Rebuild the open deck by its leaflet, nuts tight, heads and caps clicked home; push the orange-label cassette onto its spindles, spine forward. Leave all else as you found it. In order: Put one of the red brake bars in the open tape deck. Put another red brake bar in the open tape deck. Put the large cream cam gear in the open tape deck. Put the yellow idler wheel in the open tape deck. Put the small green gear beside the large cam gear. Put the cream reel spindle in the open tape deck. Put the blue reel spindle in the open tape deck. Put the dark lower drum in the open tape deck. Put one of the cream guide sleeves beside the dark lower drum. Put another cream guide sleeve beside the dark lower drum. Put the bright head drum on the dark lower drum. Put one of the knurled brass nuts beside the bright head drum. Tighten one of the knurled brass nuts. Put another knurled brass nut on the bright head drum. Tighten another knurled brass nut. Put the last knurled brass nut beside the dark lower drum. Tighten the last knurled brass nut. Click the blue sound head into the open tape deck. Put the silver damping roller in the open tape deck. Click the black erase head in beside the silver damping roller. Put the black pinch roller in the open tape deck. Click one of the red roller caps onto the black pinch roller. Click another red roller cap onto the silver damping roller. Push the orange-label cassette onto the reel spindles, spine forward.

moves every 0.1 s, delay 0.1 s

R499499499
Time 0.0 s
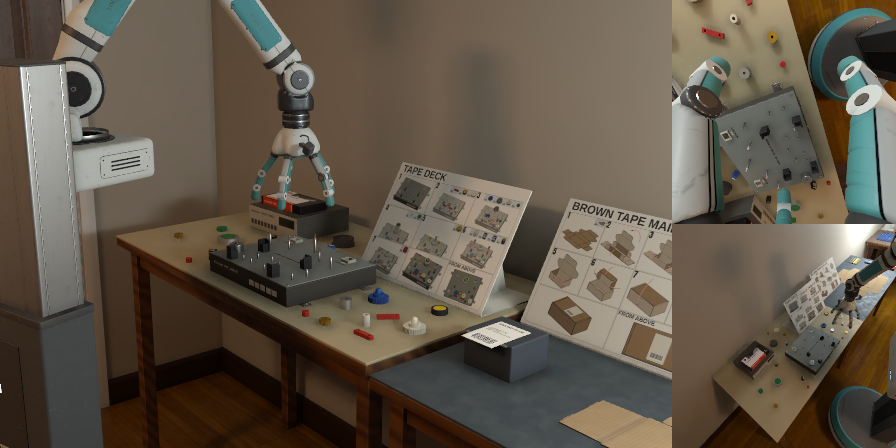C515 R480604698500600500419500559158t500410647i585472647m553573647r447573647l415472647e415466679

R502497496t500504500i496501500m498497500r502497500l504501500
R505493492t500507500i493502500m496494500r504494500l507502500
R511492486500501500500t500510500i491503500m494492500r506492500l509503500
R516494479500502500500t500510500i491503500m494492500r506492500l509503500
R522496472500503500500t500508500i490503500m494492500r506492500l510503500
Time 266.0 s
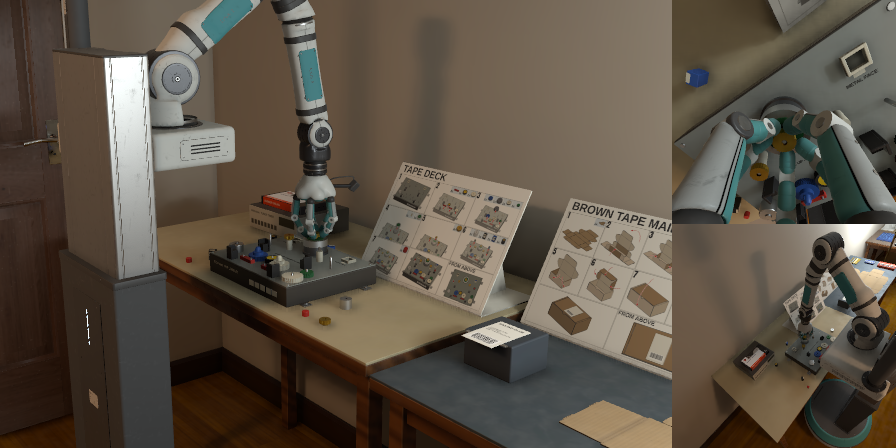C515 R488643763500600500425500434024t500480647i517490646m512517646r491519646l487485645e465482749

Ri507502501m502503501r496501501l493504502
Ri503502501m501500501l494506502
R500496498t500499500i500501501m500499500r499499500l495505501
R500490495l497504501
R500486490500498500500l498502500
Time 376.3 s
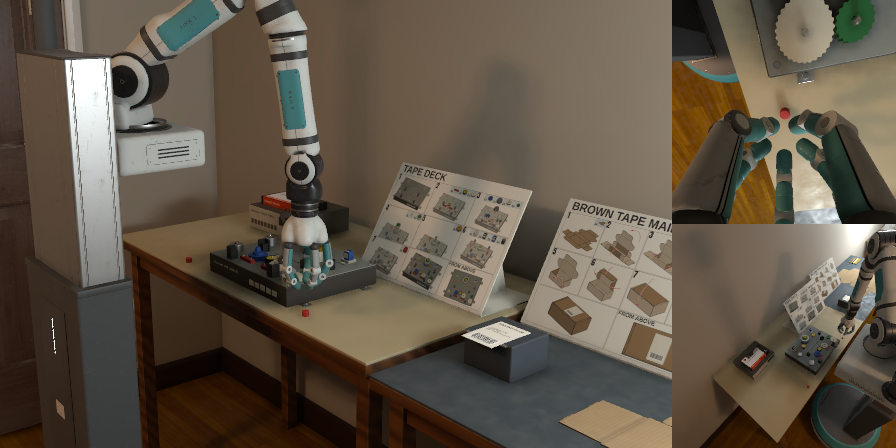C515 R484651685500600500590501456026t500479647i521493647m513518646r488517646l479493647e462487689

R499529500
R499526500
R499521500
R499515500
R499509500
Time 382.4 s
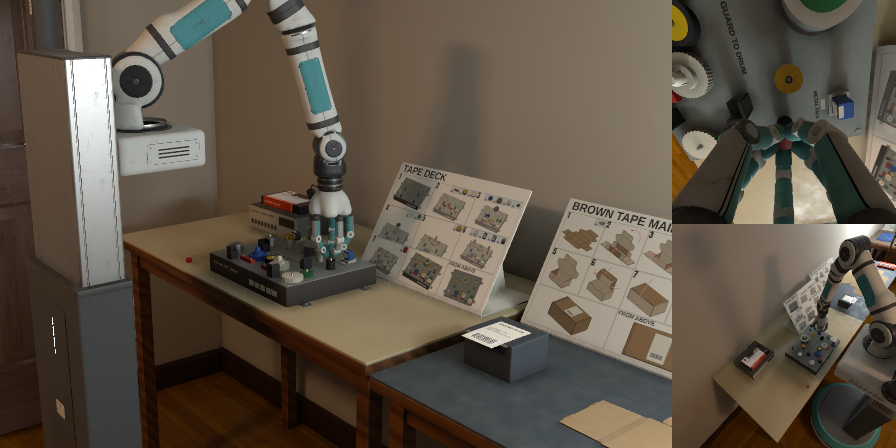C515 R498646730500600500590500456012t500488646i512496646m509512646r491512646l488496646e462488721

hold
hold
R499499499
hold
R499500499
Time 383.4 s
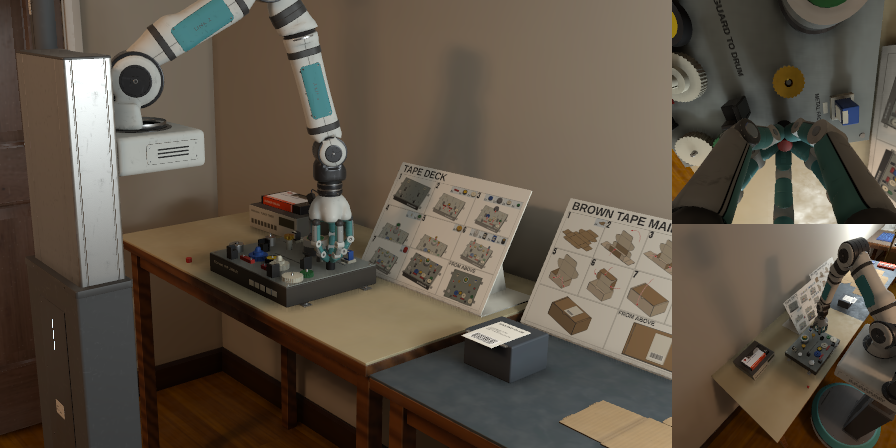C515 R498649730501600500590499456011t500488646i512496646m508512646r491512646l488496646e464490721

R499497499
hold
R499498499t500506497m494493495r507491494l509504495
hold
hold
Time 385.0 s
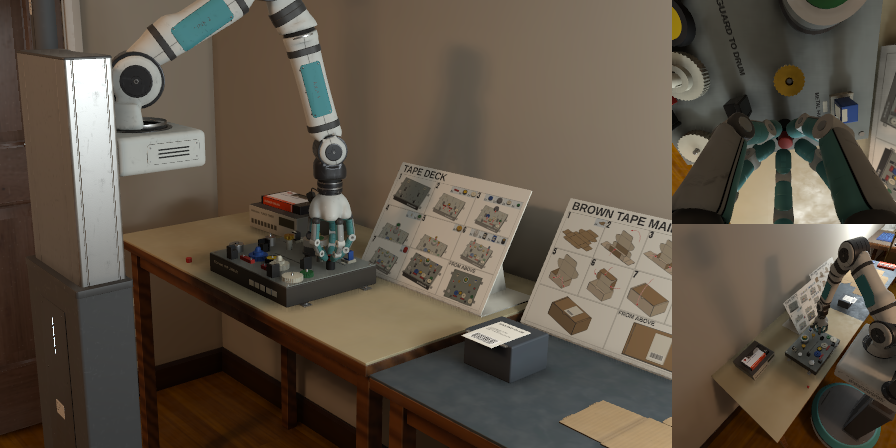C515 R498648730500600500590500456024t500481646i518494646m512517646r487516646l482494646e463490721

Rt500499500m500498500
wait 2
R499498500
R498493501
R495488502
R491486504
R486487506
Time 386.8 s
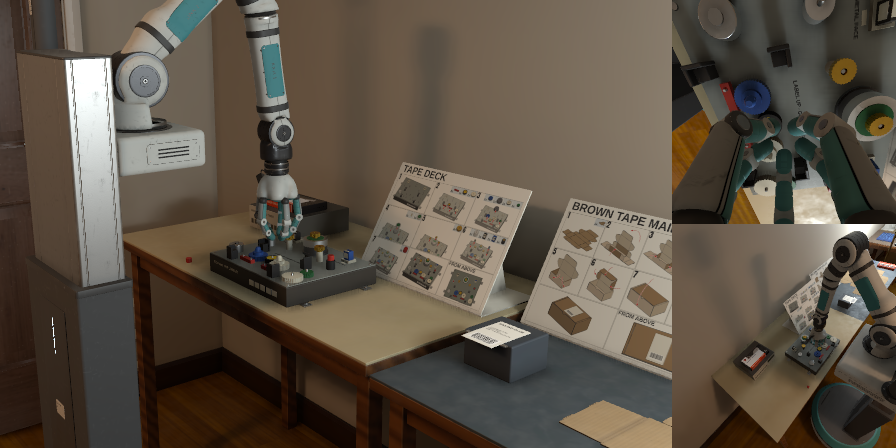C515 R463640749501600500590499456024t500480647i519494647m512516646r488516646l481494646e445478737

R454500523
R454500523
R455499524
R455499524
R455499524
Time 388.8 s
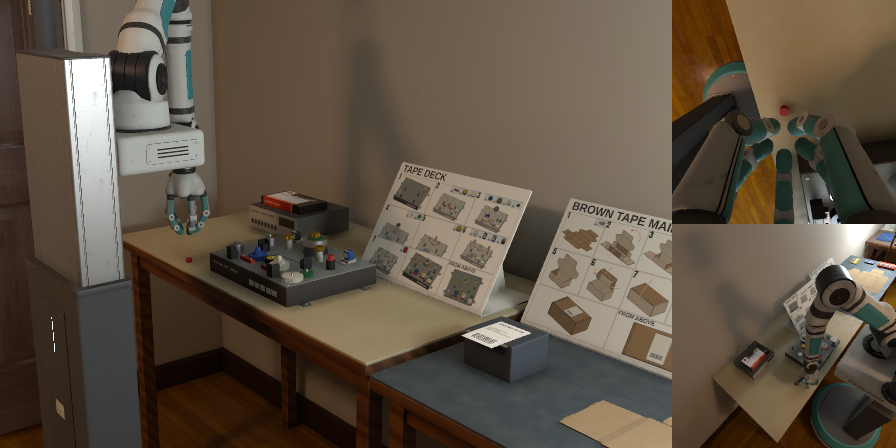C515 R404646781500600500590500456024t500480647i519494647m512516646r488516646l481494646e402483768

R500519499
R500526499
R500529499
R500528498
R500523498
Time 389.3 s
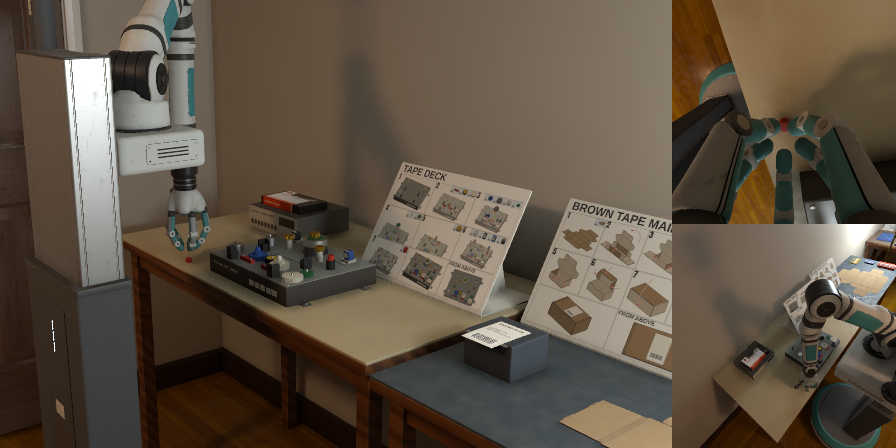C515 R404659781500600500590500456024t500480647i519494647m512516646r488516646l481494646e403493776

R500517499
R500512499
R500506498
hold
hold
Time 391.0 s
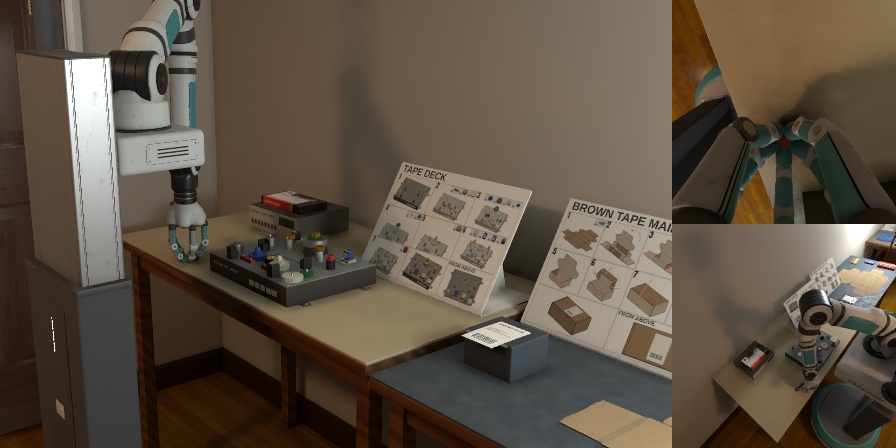C515 R404666781500600500590500456011t500486646i513496646m508511646r492511646l487496646e404502781

hold
hold
R500491499
R500483499
R500476499
R500474499
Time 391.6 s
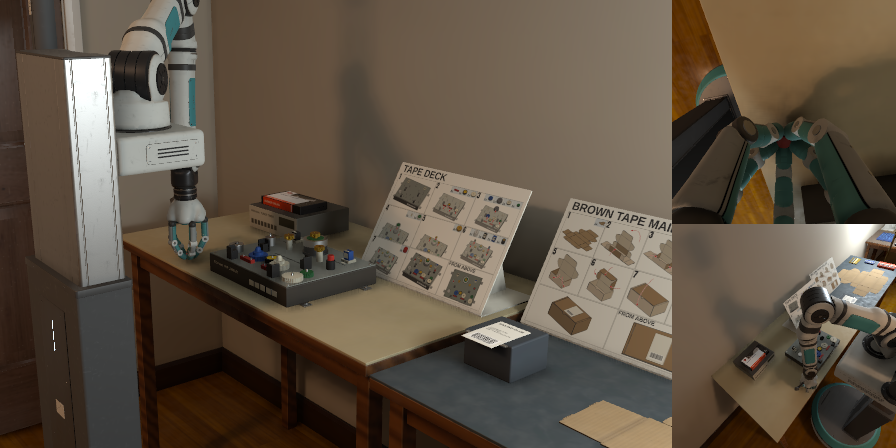C515 R404663781500600500590500456011t500486646i513496646m508511646r492511646l487496646e404498779

R502475499
R504478499
R505481499
R507483499
R509485498
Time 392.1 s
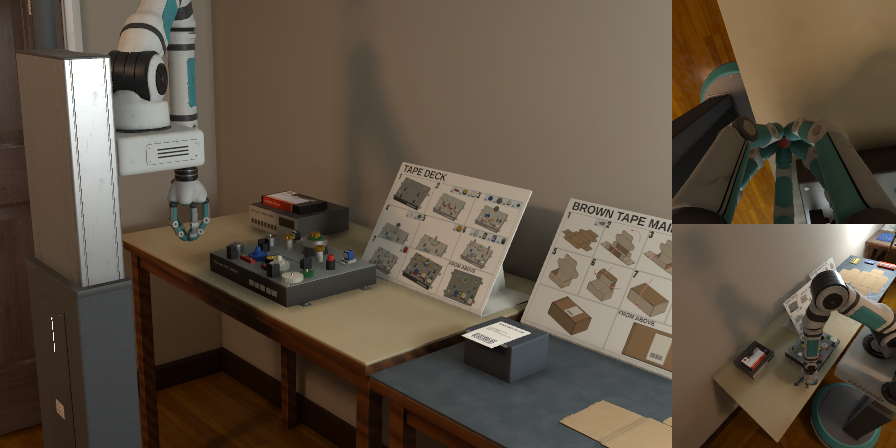C515 R405650781500600500590500456011t500486646i513496646m508511646r492511646l487496646e404486771

R512486498
R514488498
R515490499
R517492499
R518493499
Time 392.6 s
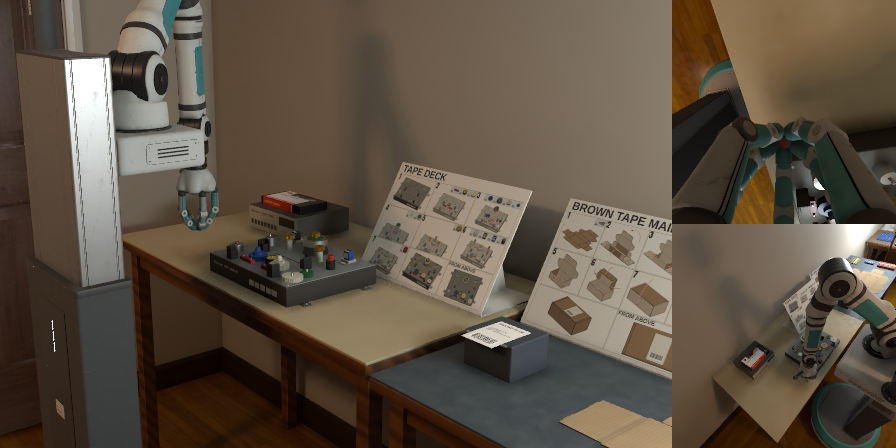C515 R412643781500600500590500456011t500486646i513496646m508511646r492511646l487496646e408480765

R520495498
R524497498
R531499498
R537499498
R543499498
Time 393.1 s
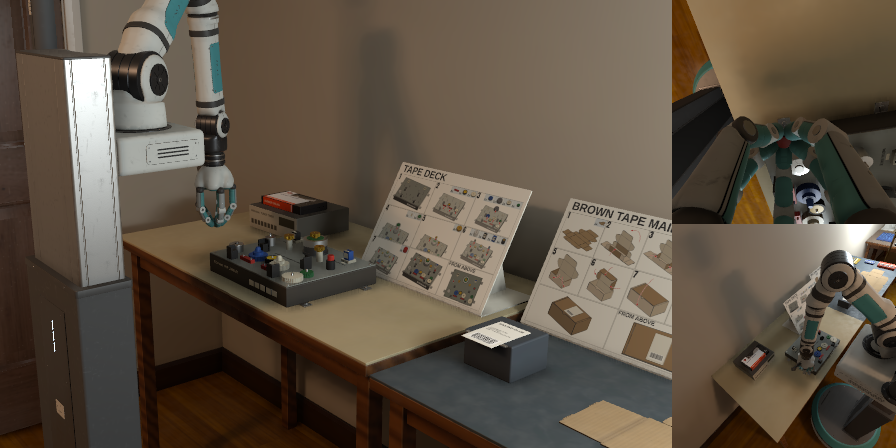C515 R425641781500600500590500456011t500486646i513496646m508511646r492511646l487496646e417479761

R546499498
R544500498
R538500498
R532501498r507492495
R527502498
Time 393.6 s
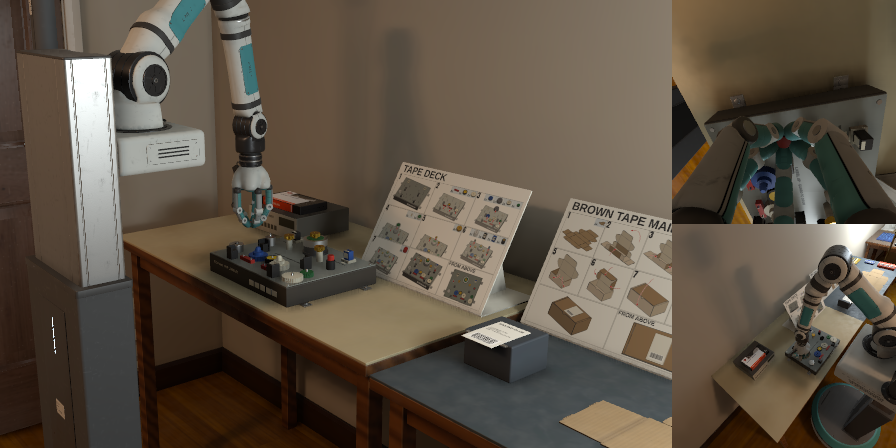C515 R448642780500600500590500456011t500486646i513496646m508511646r492511646l487496646e431481756

R520504498
R513505498
R506503499
hold
R500499499
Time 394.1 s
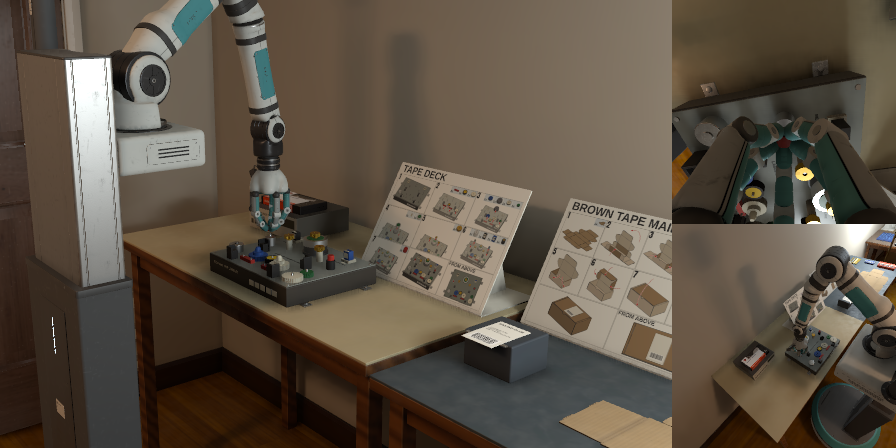C515 R458644780500600500590500456011t500486646i513496646m508511646r492511647l487496646e437485755

hold
hold
R500500499
R500501499
R500503499
R500504499
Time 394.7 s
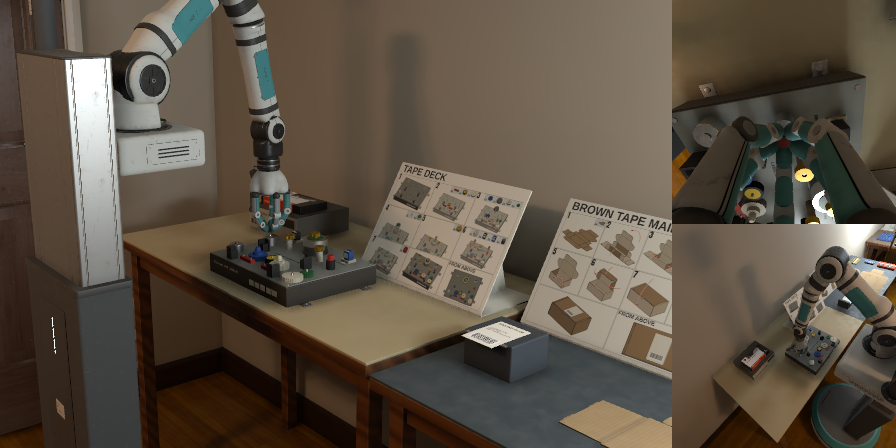C515 R458644780500600500590500456011t500486646i513496646m508511646r492511647l487496646e437485755

R500505498
R500505498
R500504499i489503494m493492494r507492494l509502496
R500505498
R500499498
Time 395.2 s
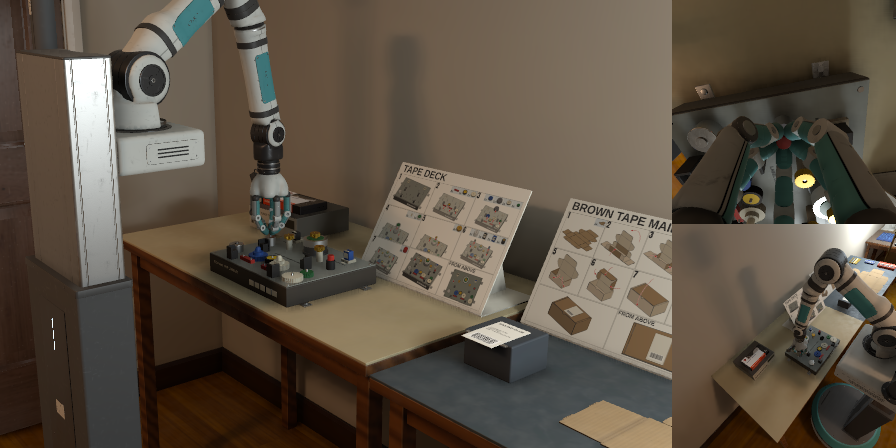C515 R458646780500600500590500456010t500486646i513495646m508510646r493510646l487495646e438487756

hold
hold
Rm495493495r506493495l509503494
hold
hold
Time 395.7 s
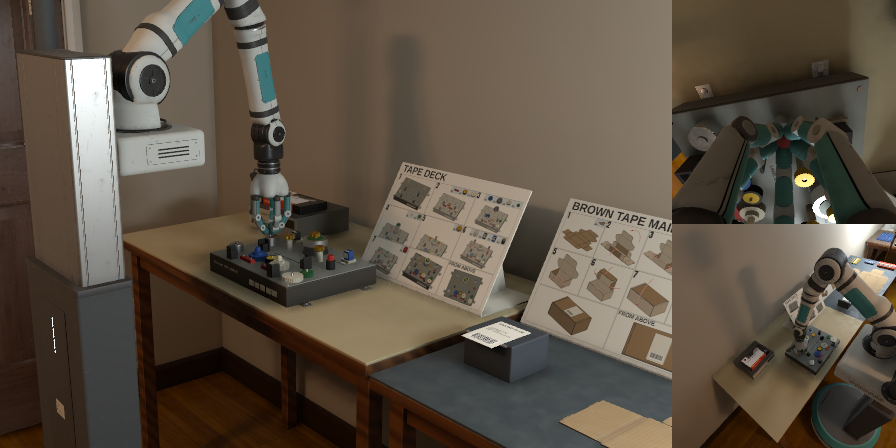C515 R458646780500600500590500456011t500486646i513495646m508511646r492510646l487495646e438486756

hold
R500501499
R500501500
R499501500
R498501499
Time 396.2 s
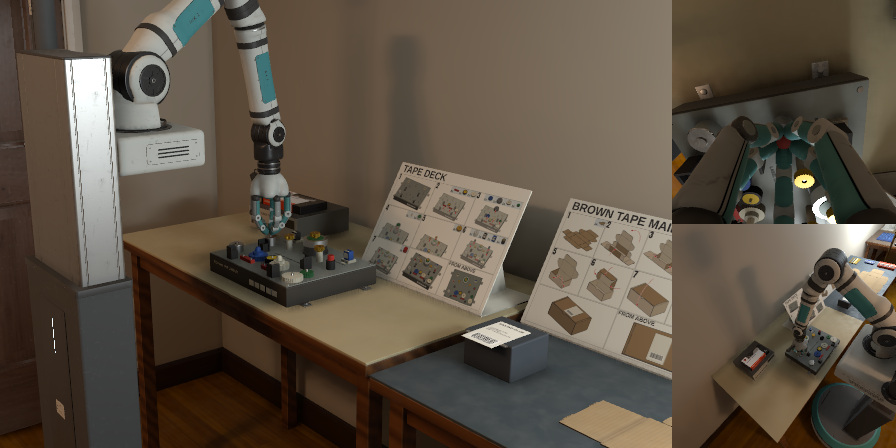C515 R458646780500600500590500456011t500486646i513495646m508511646r492510646l487495646e438487756

R498500498
R498500497
R499501496i489504493r505492495l508503496
R500501496
R501500497
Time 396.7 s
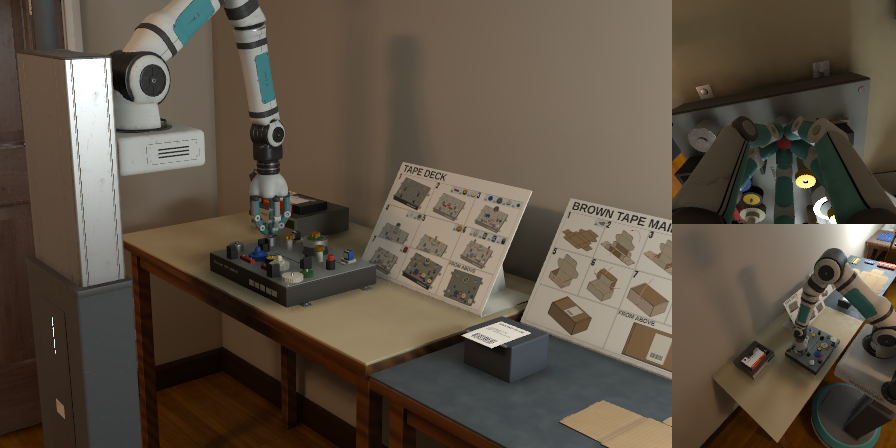C515 R458647780500600500590500456011t500486646i513495646m508511646r492511646l487496646e438487756

hold
R501499499
R501499500
R500499501
R499500500
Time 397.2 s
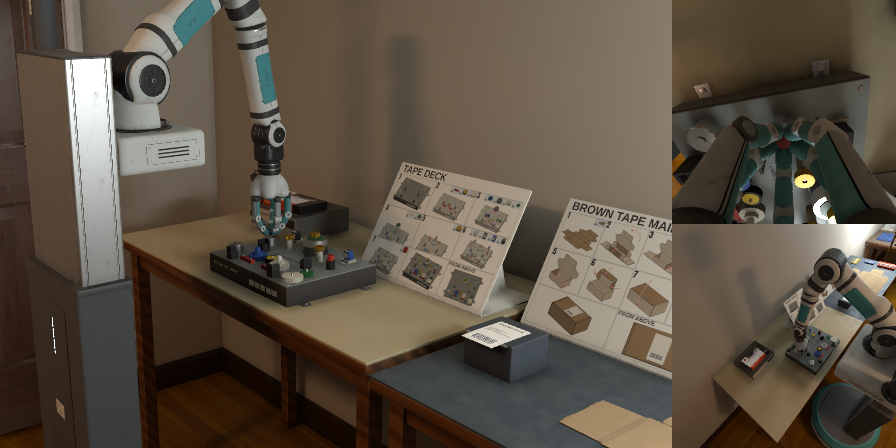C515 R458647780500600500590500456011t500486646i512496646m507511646r492511646l487495646e439487756

R499501499
R499502499
hold
hold
hold
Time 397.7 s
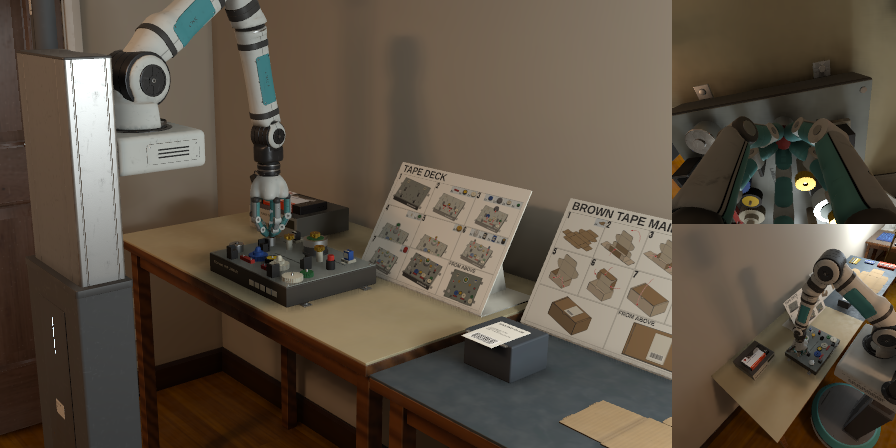C515 R458647780500600500590500456011t500486646i512496646m507511646r491511646l486496646e439487757

R499504499
R499508499
R499506498
Ri491503495m495491495r507491495l510503495
R499502499
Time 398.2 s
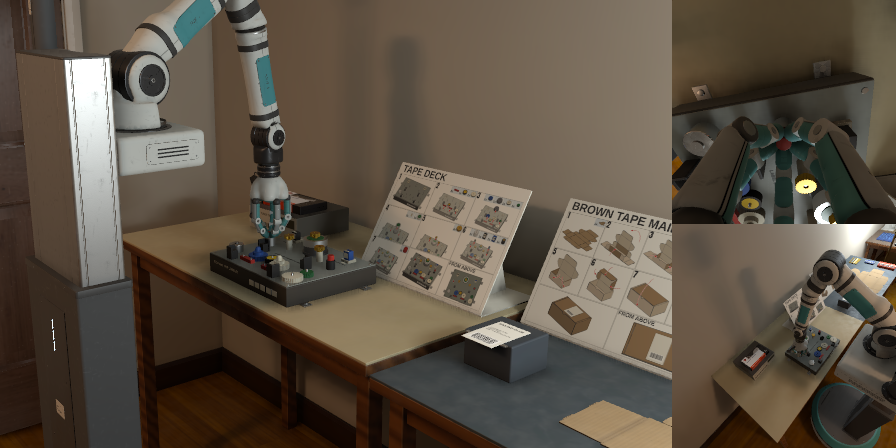C515 R458648780501600500590500456011t500487646i512496646m507511646r492511646l487496646e439488757

R499498499
R499498499
hold
hold
R500504499
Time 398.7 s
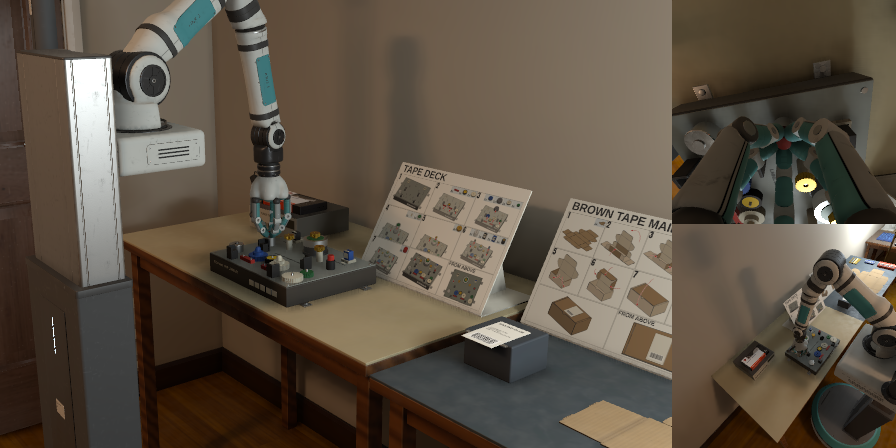C515 R458648780500600500590500456011t500487646i512496646m508511646r492512647l487496646e439488757

R500508499m494491494r507490493
R499508499
R499507499
R499502499
R499498499
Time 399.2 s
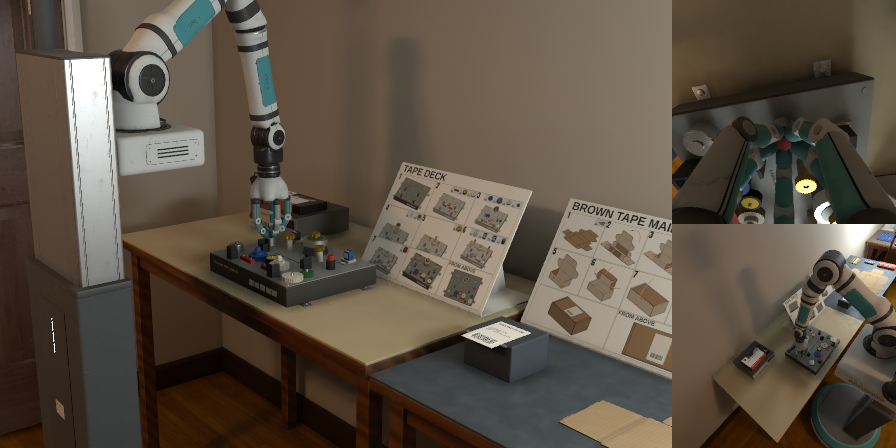C515 R458648780501600500590499456011t500486646i513496646m508511646r492511646l487496646e439488757

R499498499
hold
hold
R499504499
R499509499
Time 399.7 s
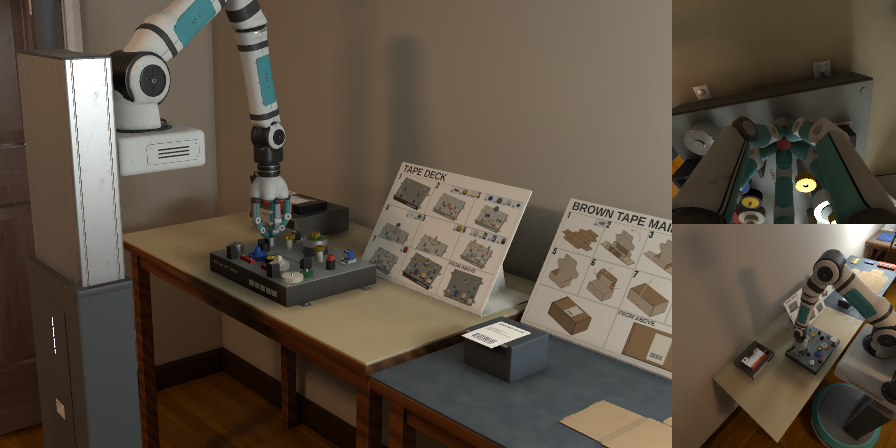C515 R458648780500600500590500456011t500487646i513496646m507511646r492511646l487496646e439488757

R499509499
R499508499
R499503499
R499498499
R499497499
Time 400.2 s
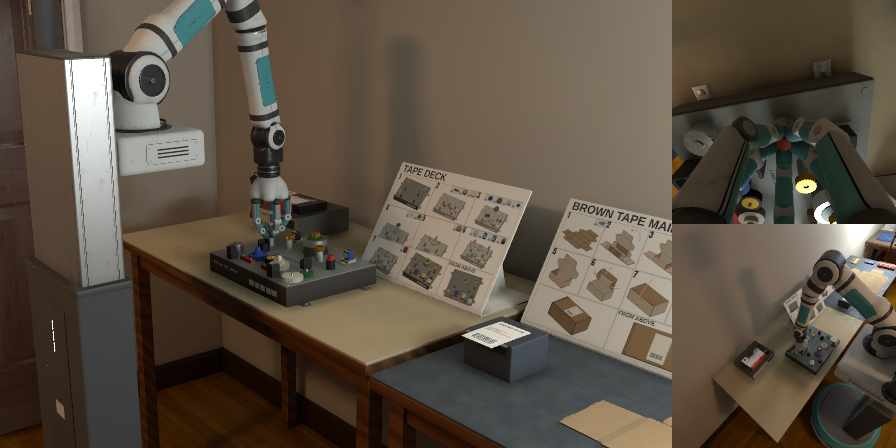C515 R458648780500600500590500456011t500487646i513497646m508511646r492511646l487496646e439488757

hold
hold
R499498499
R500497499
hold
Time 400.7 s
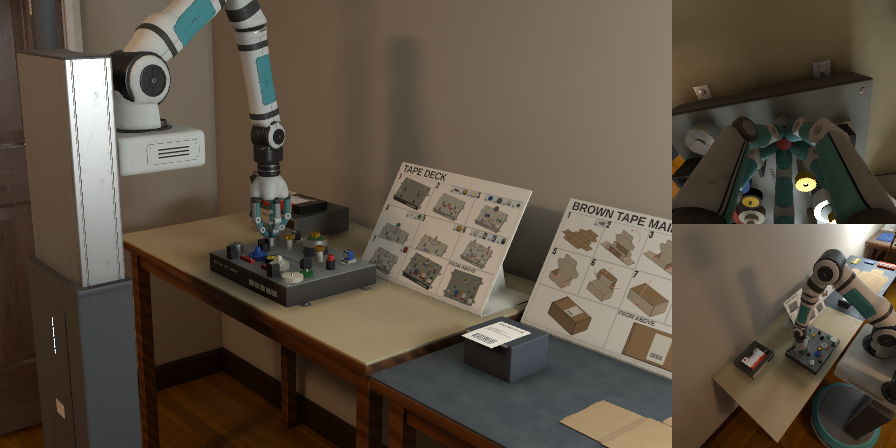C515 R458648780500600500590500456011t500487646i513496646m507511646r492511646l487496646e439488757

hold
hold
R499495499
R499491499
R500492499
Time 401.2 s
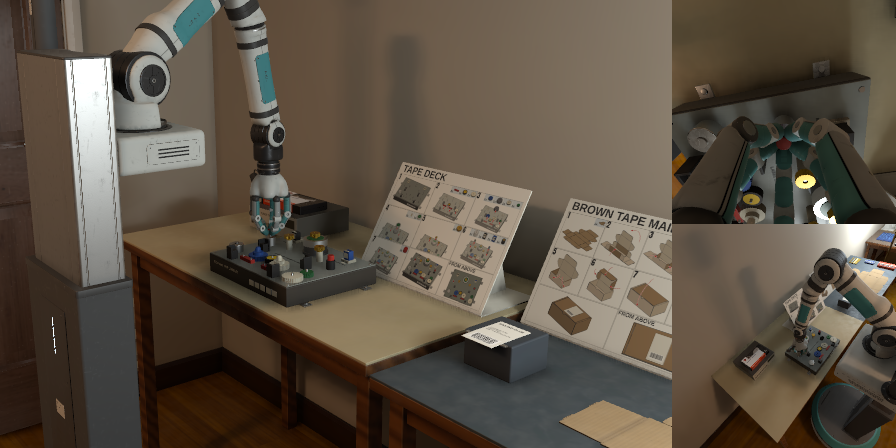C515 R458646780500600500590500456011t500486646i513496646m507511646r492511646l487496646e438487756

R500497498m495492495l511503494
hold
hold
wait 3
R501500499
R501502499
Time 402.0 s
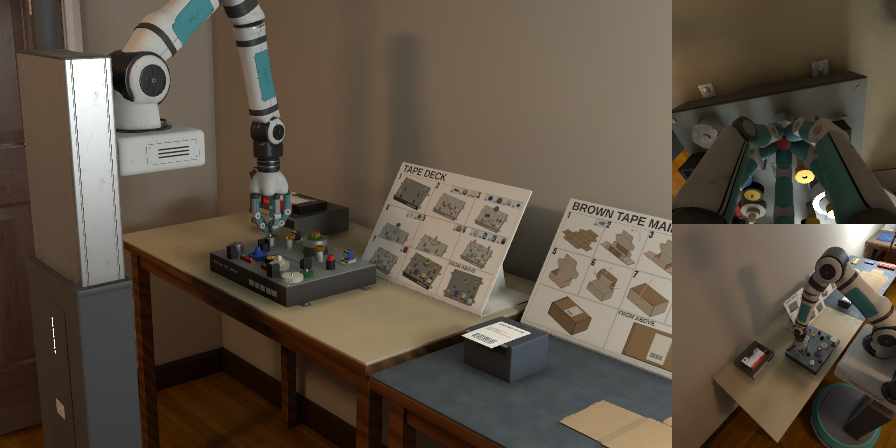C515 R458645780500600500590500456011t500486646i513496646m508511646r492511646l487495646e437485755

R500504499
R500504499
R500504498
R500503498
hold
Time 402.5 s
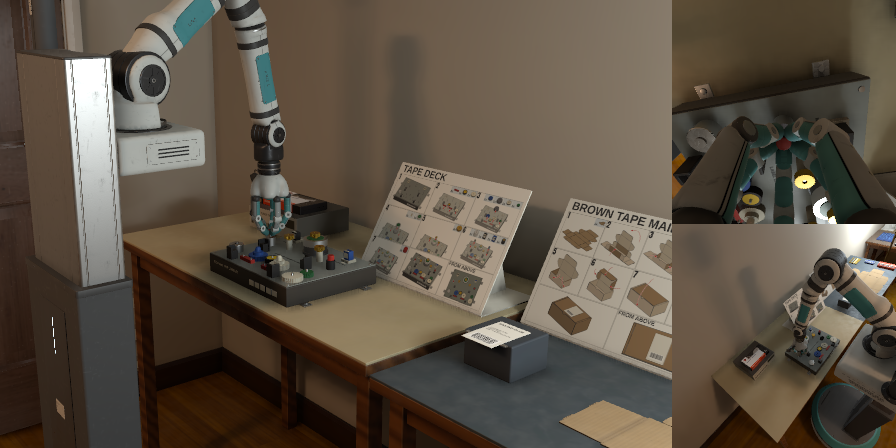C515 R458647780500600500590500456011t500486646i513496646m508511646r492511646l487495646e439487756

hold
R500504499
R500508499
R500506499
hold
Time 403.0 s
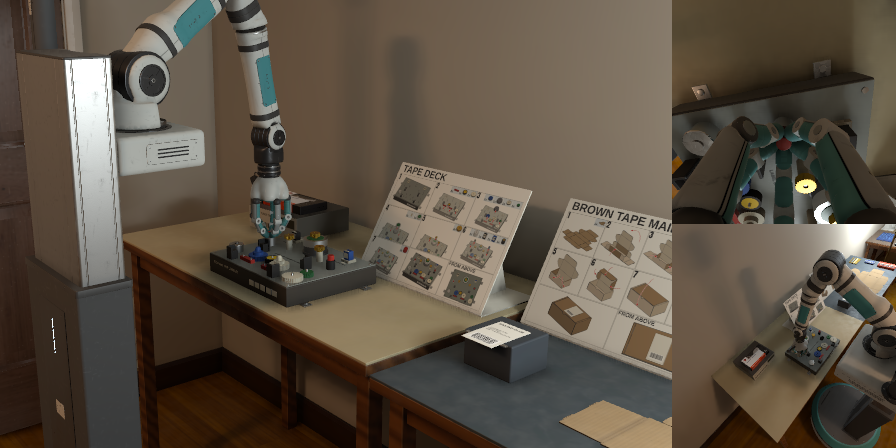C515 R458648780500600500590500456010t500486646i513496646m508511646r492510646l487495646e439488757

R500502499
R500498499
R500497499
hold
hold
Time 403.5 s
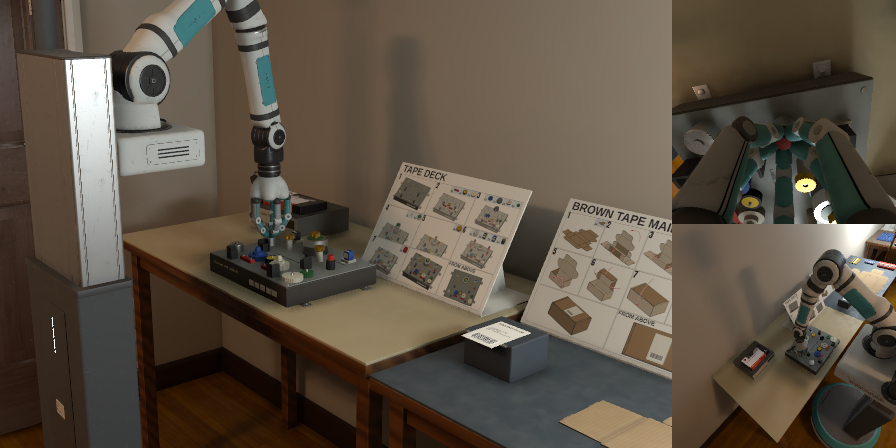C515 R458648780500600500590500456011t500486646i513496646m508511646r492511646l487495646e439488757

Rt500503498i495501497m497496497r503496497l505502497
Rt500501500i499500500m500499500r500499500l501500500
Rt500499500i501500500m500501500r500501500l499500500
Rm501501500r500501500
Rt500499499i501500499r500501499l499500499
Rm501501499r499501499
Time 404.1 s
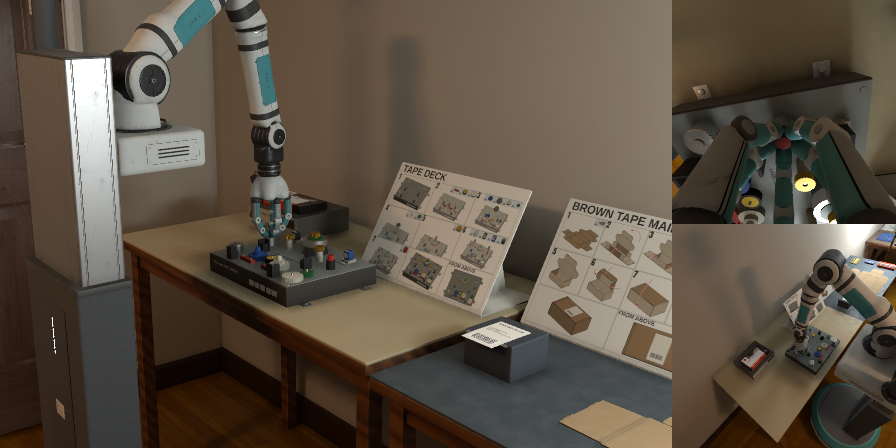C515 R458648780500600500590500456014t500485646i514496646m508512646r491512647l485495647e439488757

Rt500495500i504498500m503503500r497504500l496498500
Ri505498500m503504500r497504500l495498500
Ri504498501m503504501
Ri503499501l498500501
hold
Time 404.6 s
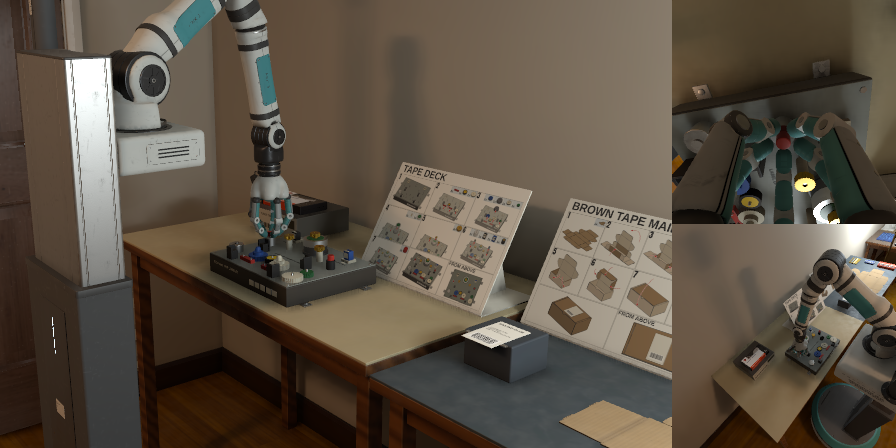C515 R458648780500600500590500456023t500480646i518494646m511516646r488516646l481493646e439488757

hold
hold
R500498499
R500497499
hold
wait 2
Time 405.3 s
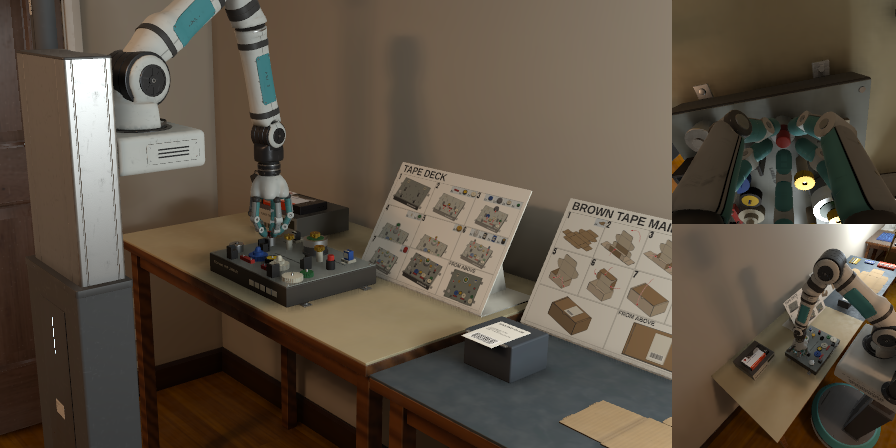C515 R458647780500600500590500456025t500480646i520494646m512517646r488517646l480494647e439487756

Rt500503500i497501500m498498500r502498500l504501499
R499500498t500504500i495501500m498497500r503497500l505502499
Rt500504500m498497500l505502500
Rt500504500i495502500m497496500r503496500l504501500
Rt500504500i495502500r502496500l504501500
Rt500504500i495502500m497496500r502496500l505502500
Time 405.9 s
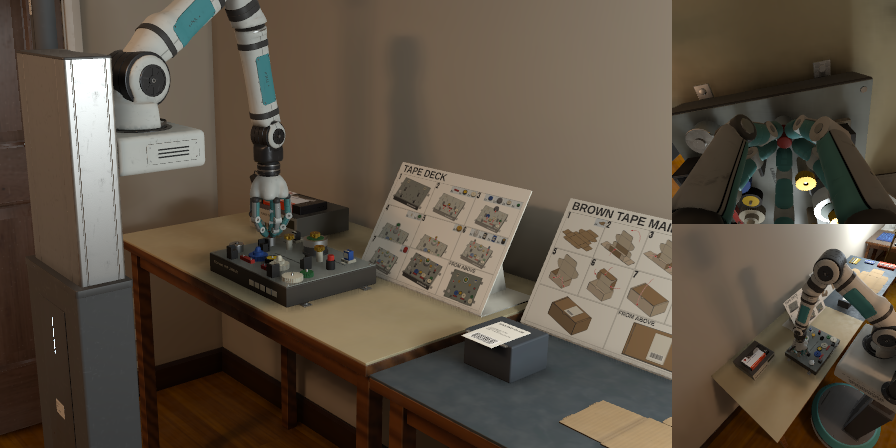C515 R458647780500600500590500456016t500485646i515495647m510513647r491513647l486495647e439487756

Rt500504500i499500499m500499500r500499500l501500500
Rt500502498i494502496m497496497r503496497l505502497
Rt500506496i489504493m494491494r507491494l510503493
Rt500508494i485505491m491488491r509488491l514505491
Ri486505492m492489492l513504492
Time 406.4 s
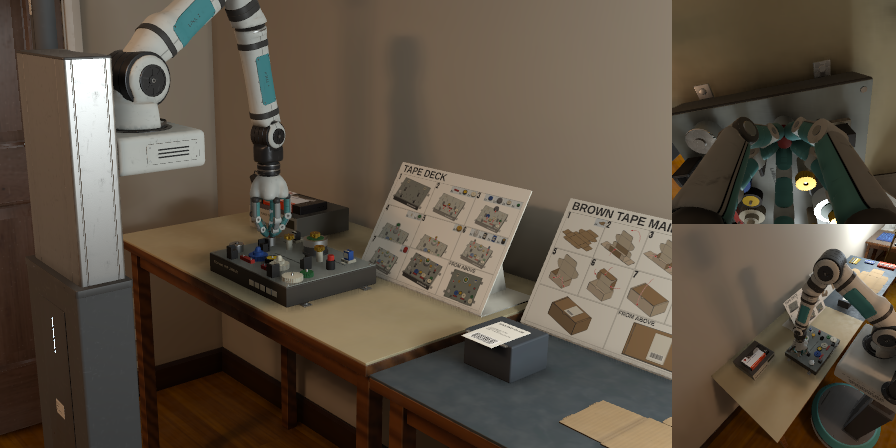C515 R458647780500600500590500456012t500487646i513496646m508512646r492512646l487496646e439487756

Rr508489492
hold
R500503499t500508496
R500506499
R500505498
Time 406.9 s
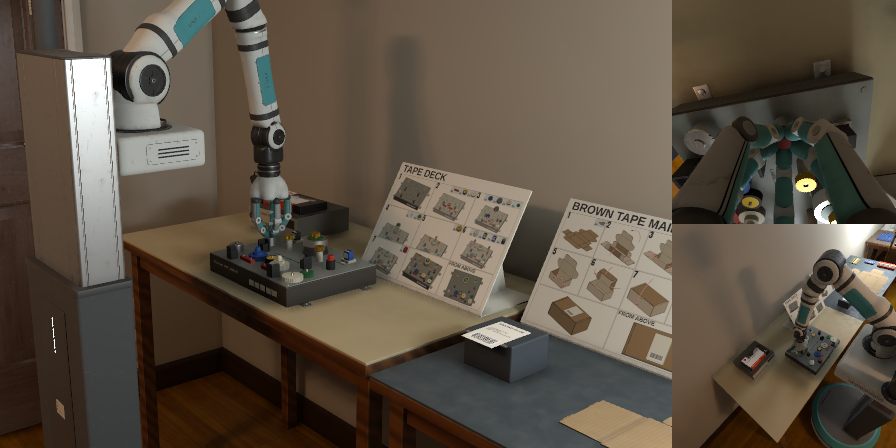C515 R458648780500600500590500456011t500487645i512496646m508511646r492511646l487496646e439488757

R500503499
R500500499
R500496498
R500496498
Rm493491494r508490493
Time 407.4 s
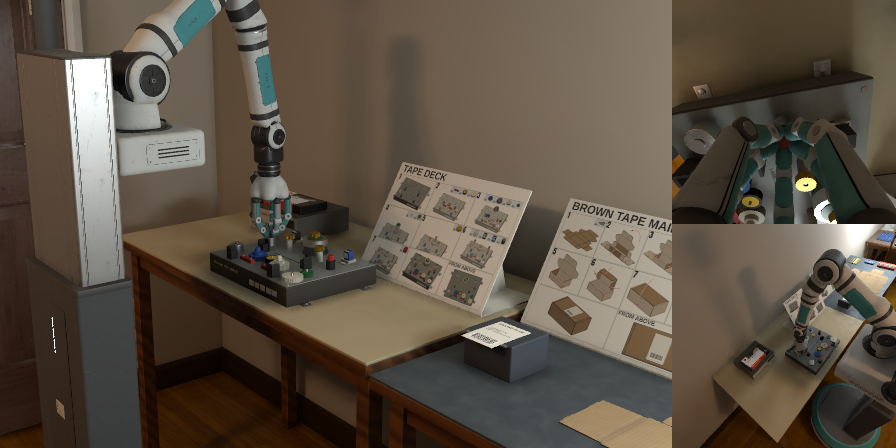C515 R458648780500600500590500456011t500487646i513496647m508511646r492511646l488496646e439488757

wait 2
R500497499
Rt500506497i490504494m494493495r506492495l510503495
Rt500502499i496501498m498497498r502497498l503501498
Rt500499500i501500500m501500500r500500499l499500500
Rm500501500r500501500
Rt500499500i501500500m500501500r500501500
Rm500501500r500501500l500500499
Rt500498499i502499499m502502499r498502499l498499499
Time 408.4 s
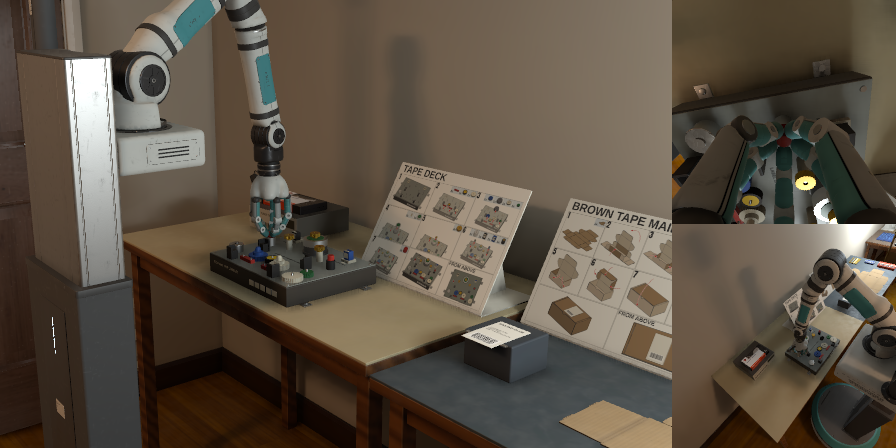C515 R458647780500600500590500456015t500485646i515495647m509513646r491513646l486495647e439487756

hold
Rm501501500r499501500
Rt500499501i502499501l498500501
Rt500499501m500501501r500501501
R500494501t500499501
R500490505t500499500
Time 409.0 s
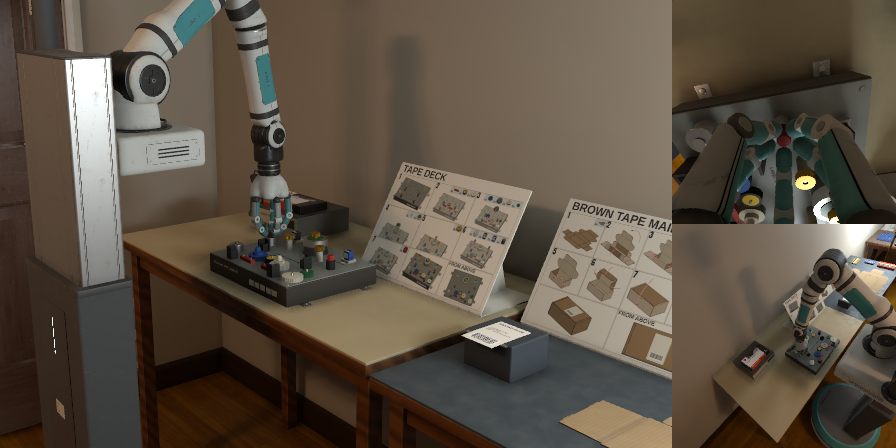C515 R458647780500600500590500456020t500482646i517494647m511514646r490515646l483495646e439487756

R501490509500498500500
R502493511500496501500i501500499r499500500
R502495513500494501500
R502496515500493500500
R502497516500492500500
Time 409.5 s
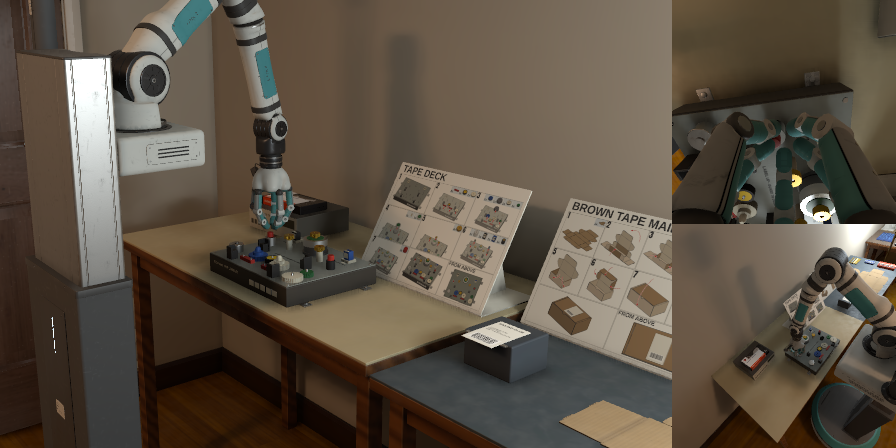C515 R459643786500600500592500461021t500482646i518494646m511515646r489515646l483495647e436485756

R503497517500491500500
R503498519500489500500
R504498522501488500500
R504498524501488500500
R504499525500488500500
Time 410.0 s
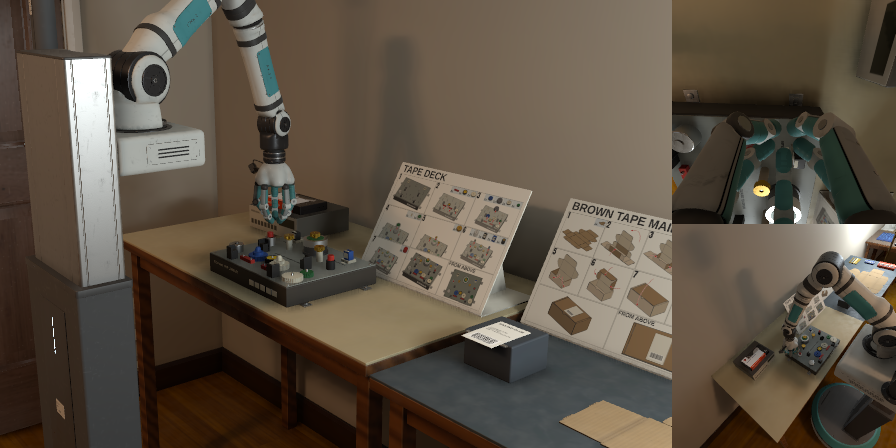C515 R461642797500600500598500479021t500482646i518494646m511515646r489515646l483495647e435488760

R503499523500489500500
R503499518501492500500
R502499509
R500499502500499500500
hold
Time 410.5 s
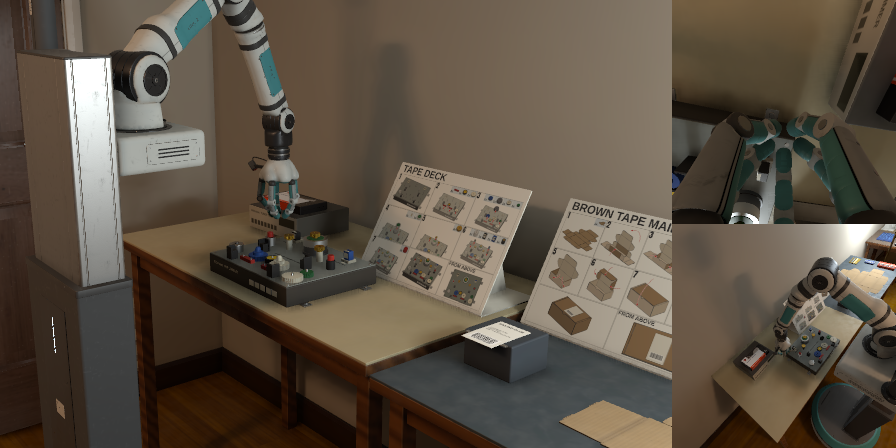C515 R463642808500600500600500496021t500482646i518494646m511515646r489515646l483495647e434492764

hold
Rt500499500i500500501m501501500l499499500
Rt500489504i513496505m507509504r494508504l487496505
Rt500467508i536489508m520527507r481527507l453485506
Rt500447505i568478498m533544504r470542505l432478498
Rt500446497i573477485m532544498r468545498l424475481
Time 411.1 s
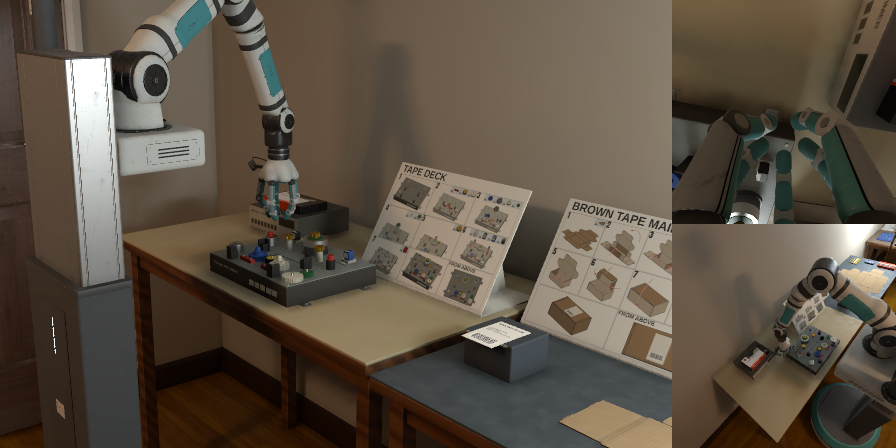C515 R462642808500600500600500496045t500469651i531490652m518524651r482524651l468490652e434492764

Rt500459492i560480475m525534493r475535493l445482477
Ri532490481
Rt500491497i515495489
Ri507498494l495498495
Rt500501500
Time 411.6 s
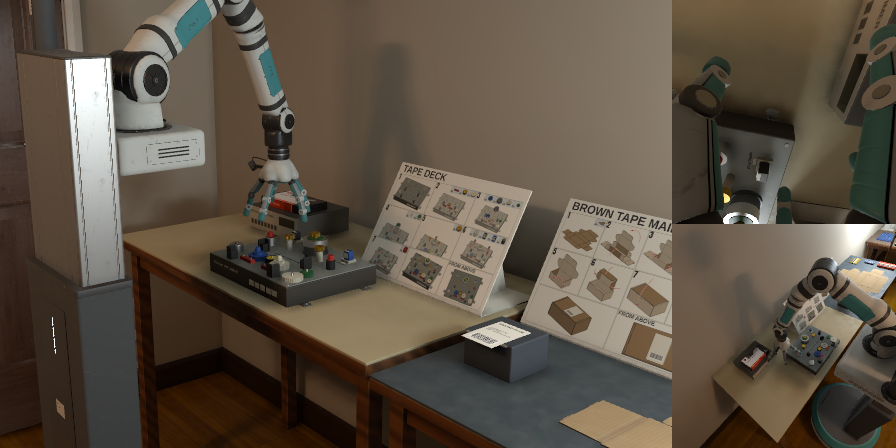C515 R462642808500600500600500496158t500409647i610465632m552571647r448571647l390464632e434492764

R500496499t500507500m498498500r501498500
R501489499t500510500m496495500r503495500
R501484501t500505500m495493500r505493500
R500483503t500503500i502499498m498497500r502497500
R500484505m498497500r502497500
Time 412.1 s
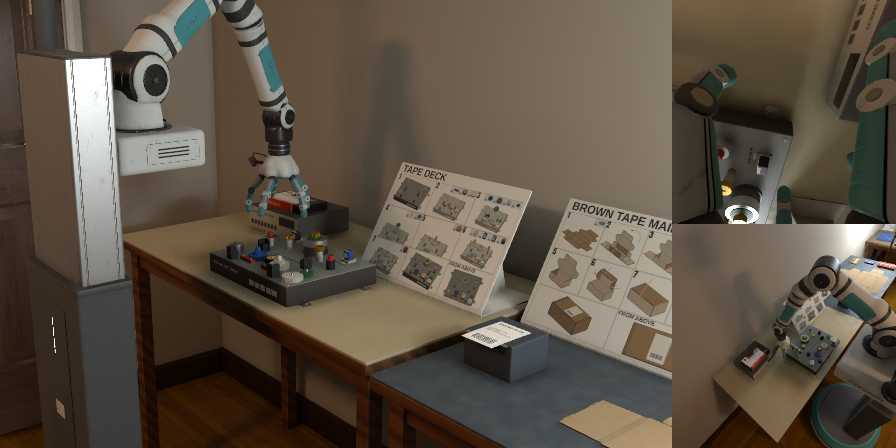C515 R463638808500600500600500496150t500418647i611464631m549567647r451567647l387463629e433489763

R502485508500499500500t500502500
R502488510500497500500t500502500
R502490512500495500500m499499500r501499500l501500501
R502491514500494500500t500499500m500501500r500501500l500500501
R503493516501493500500t500501500m500500499r500500499
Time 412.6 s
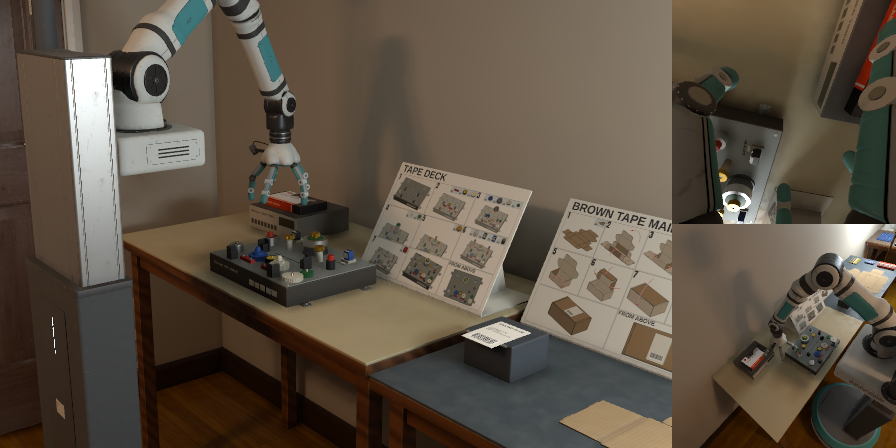C515 R463632813500600499600500500143t500420647i612463630m547564647r453564647l387463629e431487762

R503495516500492500500t500505501i499500501m498497501r502497501l502501502
R503496518500491500500t500501500i500500499m500499500r500499500l500501500
R503497522501489500500l498500498
R504498528501486500500i502500498m501501499
R505499534500483500500i502499498r500501499
